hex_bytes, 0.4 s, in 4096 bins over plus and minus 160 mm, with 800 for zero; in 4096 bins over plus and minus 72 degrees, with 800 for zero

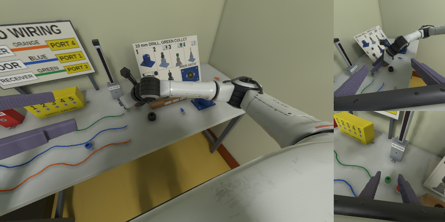R -200 375 411, -58 65 50, 65 0 76, 52. L -242 180 165, 60 35 72, 77 -2 -63, 128. Camera 469, 0 74 67, 100 0 0

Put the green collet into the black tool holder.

7288019F280080080098D800800800800800800000
